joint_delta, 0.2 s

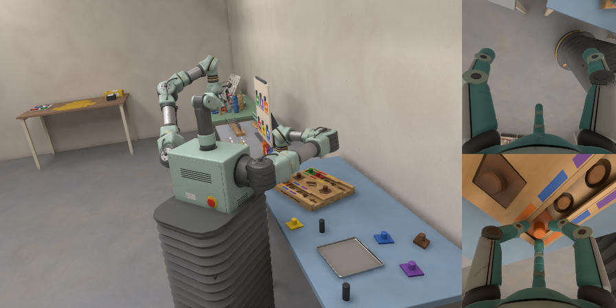R joints 93 22 -97 98 -119 100 55, 492 -64 878, 0 0 -100, -98 18 0, 36, tips 0 -26 146, 22 13 147, -22 13 147. L joints 141 36 -122 69 -103 134 -113, 502 318 1215, 0 0 -100, 0 -100 0, 142, tips 0 82 147, 71 -41 147, -71 -41 147. Torso joints 308. Base. Camera -870 -787 1648, 74 56 -37, 57 -82 -11

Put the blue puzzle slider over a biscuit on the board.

R516503505505511512495508t500496500i504502500m496502500 L500500500501500500500500 B500500500
